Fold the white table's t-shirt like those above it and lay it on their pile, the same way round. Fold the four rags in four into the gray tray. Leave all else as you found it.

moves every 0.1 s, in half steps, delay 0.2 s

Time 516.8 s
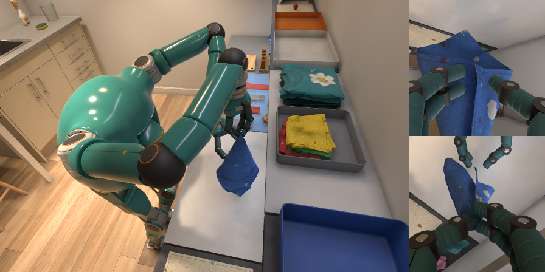C545 R517627379510599498578493562000t500493644i512502647m488503646e472589319 L514671391534550421592500539026t500522645i512479646m488479647e502598498

hold
L500500496496500500500
L500500492494500498500
L503502488492500496500
L505502484488500495500
L509502486486500495500
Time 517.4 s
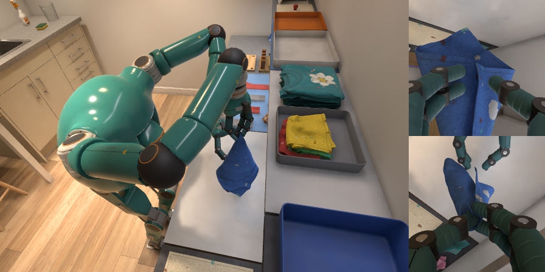C545 R517627379510599498578493562000t500493644i512502647m488503646e472589319 L514671389534548419592500539026t500522645i512479646m488479647e503601498

L515500491486500493500
L518500493486500493500
L522502495488500495500
L520502497490500497500
L518502497492500498500
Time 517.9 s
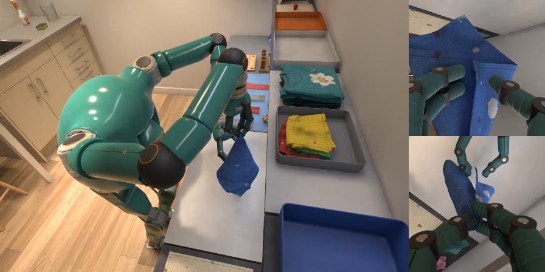C545 R517627379510599498578493562000t500493644i512502647m488503646e472589319 L517671386536537415592500539026t500522645i512479646m488479647e503610500

L514500499
L510500501498500498500
hold
hold
hold
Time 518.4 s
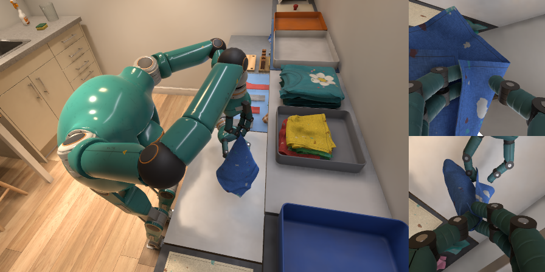C545 R517627379510599498578493562000t500493644i512502647m488503646e472589319 L522671386537531413592500539026t500522645i512479646m488479647e503616502

hold
hold
hold
hold
hold
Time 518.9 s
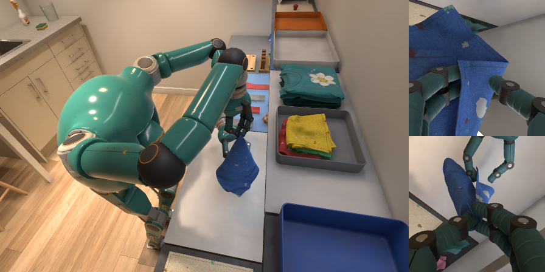C545 R517627379510599498578493562000t500493644i512502647m488503646e472589319 L522671386537531413592500539026t500522645i512479646m488479647e503616502

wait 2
L502500498
L506502496
L506502494
L506502494
hold
